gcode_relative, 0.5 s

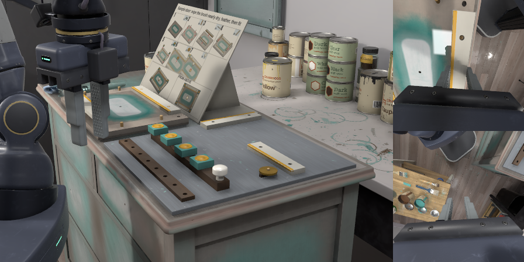R 352 -184 237, 0 0 -100, 50 86 0, 26. L 95 498 61, 0 0 -100, -81 -59 0, 35. Base. Camera 587 -814 480, -14 93 -35, 99 14 -1

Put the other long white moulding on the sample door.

T2 G91 G1 X-0.1 Y0.4 Z-14.2 A0.2 B0.5 C0.0 S24.9
